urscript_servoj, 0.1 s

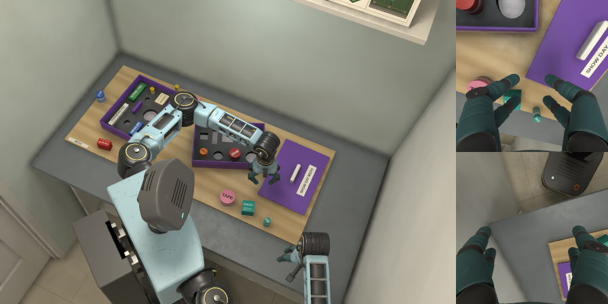R joints 77 68 -70 127 -89 100 130, 381 -238 200, 0 0 -100, -33 95 0, 112, tips 19 -66 131, 19 66 131, -19 66 131, -19 -66 131. L joints 75 36 -81 100 -103 90 30, 480 115 118, 5 -2 -100, 85 -53 5, 35, tips 18 26 131, 19 -25 131, -19 -26 131, -19 25 131. Torso joints 700. Base. Camera -50 -452 1555, 28 43 -86, 87 -50 3
servoj([1.3512, 1.1815, -1.2170, 2.2201, -1.5478, 1.7375, 2.2637]) # right
rq_move(0) # right
set_thumb([0.019, -0.066, 0.131]) # right
set_index([0.019, 0.066, 0.131]) # right
set_middle([-0.019, 0.066, 0.131]) # right
set_ring([-0.019, -0.066, 0.131]) # right
servoj([1.3176, 0.6367, -1.4152, 1.7423, -1.8019, 1.5645, 0.5288]) # left
rq_move(175) # left
set_thumb([0.018, 0.026, 0.131]) # left
set_index([0.019, -0.025, 0.131]) # left
set_middle([-0.019, -0.026, 0.131]) # left
set_ring([-0.019, 0.025, 0.131]) # left
set_torso([0.700])
set_base([0.000, 0.000, 0.0000])

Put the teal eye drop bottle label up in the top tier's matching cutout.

servoj([1.3509, 1.1825, -1.2167, 2.2204, -1.5474, 1.7364, 2.2631]) # right
servoj([1.3055, 0.4620, -1.4429, 1.7353, -1.8248, 1.5900, 0.6954]) # left
rq_move(172) # left
set_thumb([0.019, 0.026, 0.131]) # left
set_index([0.019, -0.026, 0.131]) # left
set_middle([-0.019, -0.027, 0.132]) # left
set_ring([-0.019, 0.026, 0.131]) # left
